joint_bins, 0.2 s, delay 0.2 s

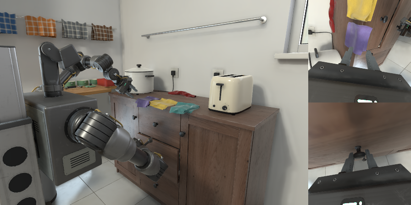R joints 45 5 -75 78 -2 -77 81, 630 1 421, 71 -6 -71, -9 -100 0, 34. L joints 126 23 -95 116 -82 -16 89, 588 124 868, 76 -7 -65, -64 6 -76, 40. Torso joints 376. Base. Camera -224 -755 1080, 74 64 -23, 65 -76 -1

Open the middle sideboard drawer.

127 130 123 136 131 122 130 1 128 128 128 128 128 128 128 92 128 128 128 128
